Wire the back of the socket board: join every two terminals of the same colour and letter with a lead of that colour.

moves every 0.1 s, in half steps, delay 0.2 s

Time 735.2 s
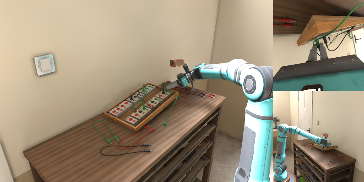C525 R547628550412547489512499401011

R520470502501478502500
hold
R502492499500496500500
R499496498
hold
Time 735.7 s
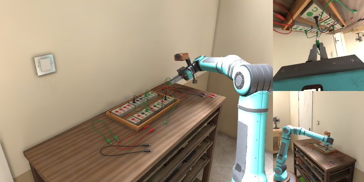C525 R551623551415545474529500404010

hold
hold
hold
hold
hold
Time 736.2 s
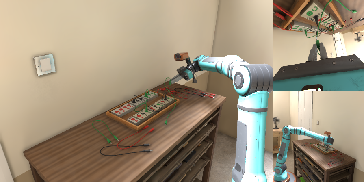C525 R551623551415545473530499405010

hold
hold
hold
hold
hold
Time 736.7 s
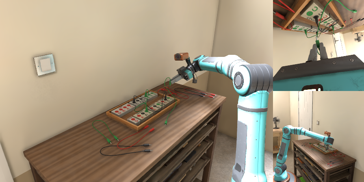C525 R551623551415545473530499405010

hold
hold
hold
hold
hold
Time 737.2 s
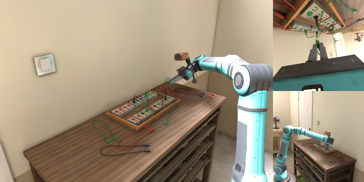C525 R551623551415545473530499405010

hold
hold
hold
hold
hold
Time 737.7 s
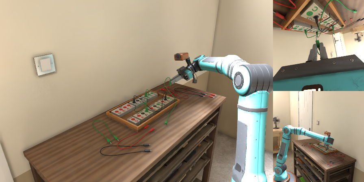C525 R551623551415545473530499405010

hold
hold
hold
hold
hold
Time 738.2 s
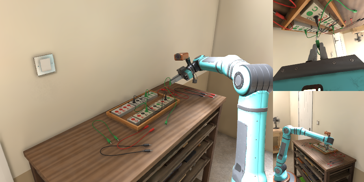C525 R551623551415545473530499405010

R494510496501496502500
R491524495499492503500
R489550494499478507500
R491568495498470510500
R495578498497472508500
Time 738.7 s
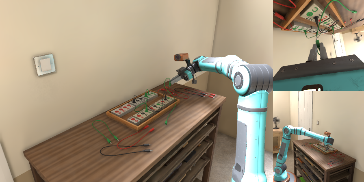C525 R550625551415544470533500406010

R497578499
R498560496
R500540496
R501522502
R501510508
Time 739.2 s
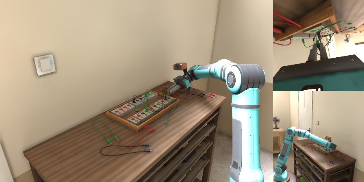C525 R549640551419540458546500411010

R501502508
hold
R499500498
R498508496
R498516496
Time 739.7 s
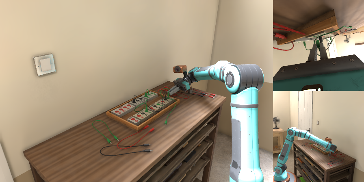C525 R550643552419540458546500411010

R499524498500500500500
R499532498
R499538498
R497534497
R498526494
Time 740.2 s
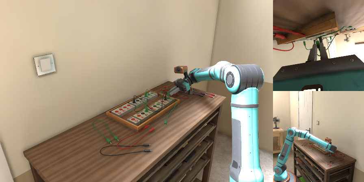C525 R550645552417538458545501411011

R495514493
R495506493
R495502493
R497500493
R497498493
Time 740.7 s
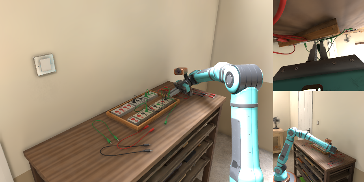C525 R550646552418539458546500411010

hold
hold
hold
hold
R499488498
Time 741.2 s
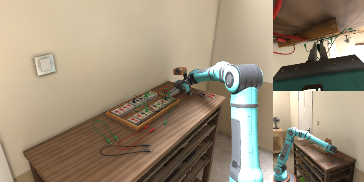C525 R550646552418540458546500411010

R501472497
R504448500502500499500
R512430503503500497500
R521422508504500494500
R529422511503498492500
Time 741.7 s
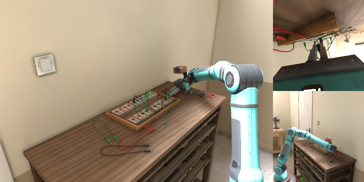C525 R550641552419540458546500411010

R532432514504498494500
R532444514502500495500
R524460511501500497500
R518472507
hold
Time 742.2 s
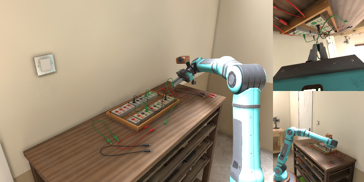C525 R556627555421545459546500411010

hold
hold
hold
hold
hold
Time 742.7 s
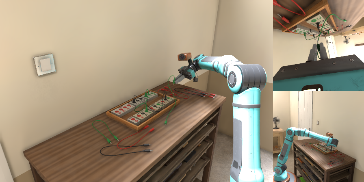C525 R558625556421545458546500411010

hold
hold
hold
hold
hold
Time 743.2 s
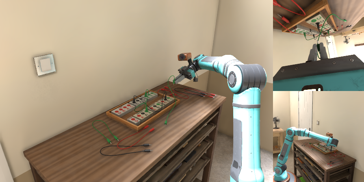C525 R558625556421545458546500411010

hold
hold
hold
hold
hold
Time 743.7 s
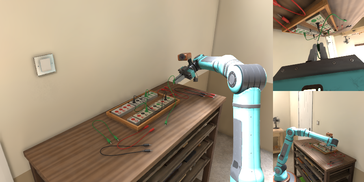C525 R558625556421545458546500411010

hold
hold
hold
hold
hold
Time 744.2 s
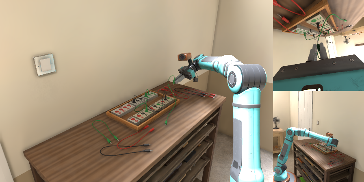C525 R558625556421545458546500411010

hold
hold
hold
R489506494502500499500
R476518491
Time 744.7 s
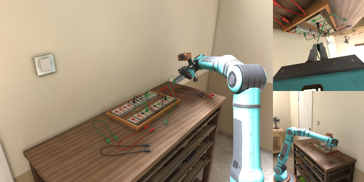C525 R558625556421545458546500411010

R464544487
R461566486503502497500
R472582490
R486584493
R496570495
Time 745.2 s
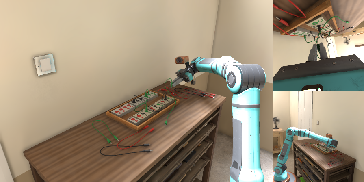C525 R552635555421547460546500411010

R498550496500500500500
R495526493
R493510490
R490500487
R490498487
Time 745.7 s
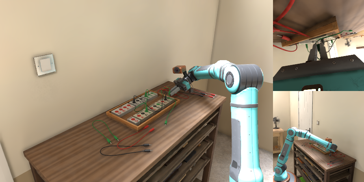C525 R551646554421547460546500411010

R493496490
R495496493
R498498496
R499504498
R499512498
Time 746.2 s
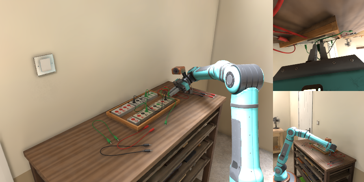C525 R550646552421547460546500411010

R499516498
R498514496
hold
hold
hold
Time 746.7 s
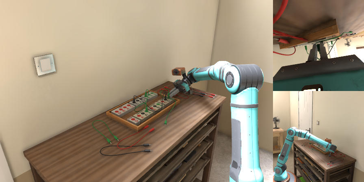C525 R550648553421547460546500411010

hold
hold
hold
hold
hold
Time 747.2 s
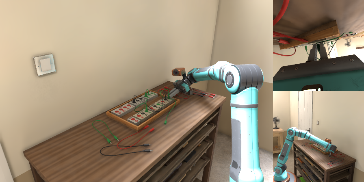C525 R550648553421547460546500411010

R499498498500500500500
hold
hold
hold
R499498498500500500500
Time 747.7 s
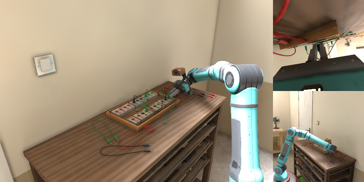C525 R550648553421546459546500411010

hold
hold
hold
R499498498502500499510
R499498498502500499505
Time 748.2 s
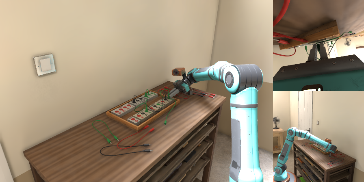C525 R550648553421546459546500411010

hold
R500496496
hold
hold
hold
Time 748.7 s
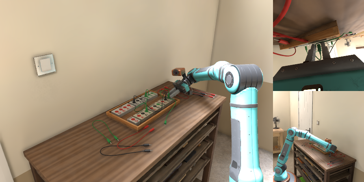C525 R550648553421546459546500411020

hold
hold
R497492497
R497486497499500498500
R497486497
hold
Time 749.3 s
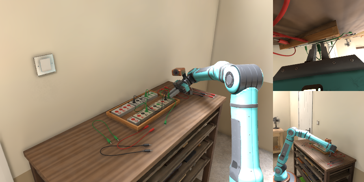C525 R550648553421546459546500411015

hold
hold
R498498496502500499484
hold
hold
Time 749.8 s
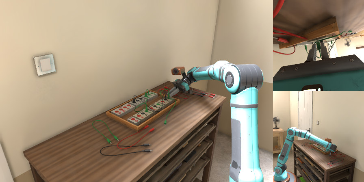C525 R550647553422547459546500411011

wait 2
R499498498
R499502498501500502500
R499510498
R499516498
R499516498
hold
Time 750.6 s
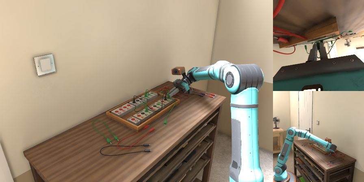C525 R550647552421546460546501411010

R499506498
R499502498
R498498496
R498496496
hold
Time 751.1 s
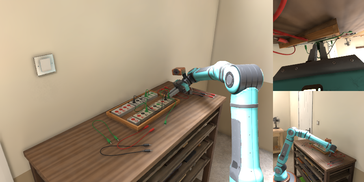C525 R550647552421546459546500411010

hold
R499496498
R499496498500500500513
hold
hold
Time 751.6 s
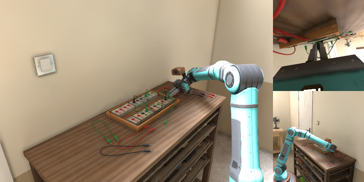C525 R550647552422547460546500411011

hold
hold
R510486502
R524468509500498500500
R546438510500496500500
R563410505502490499500
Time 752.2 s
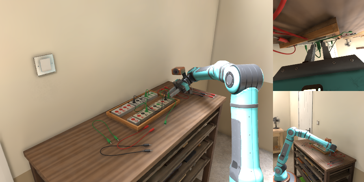C525 R551645553422547459546500411023

R555402461503482497500
R531412406505472491500
R498434359508464488500
R477450338511458484500
R463470335514454483500
